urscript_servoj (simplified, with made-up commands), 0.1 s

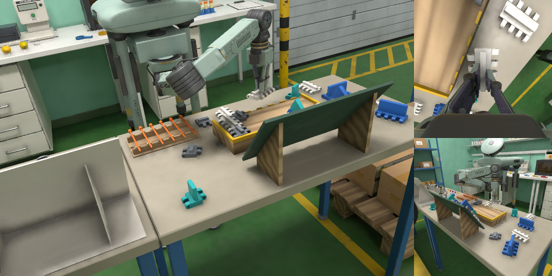R joints 11 107 -63 118 -62 104 -2, 450 293 947, 0 1 -100, -89 -45 0, 11. Torso joints 551. Base. Camera 1514 -328 1462, -81 29 -51, 39 91 -10
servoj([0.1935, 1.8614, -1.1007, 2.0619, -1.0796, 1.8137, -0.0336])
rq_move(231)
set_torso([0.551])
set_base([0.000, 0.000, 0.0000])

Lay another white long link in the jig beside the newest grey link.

servoj([0.3196, 1.8756, -1.0824, 2.0288, -1.0628, 1.8439, -0.4614])
rq_move(254)
set_base([0.000, 0.000, -0.0001])
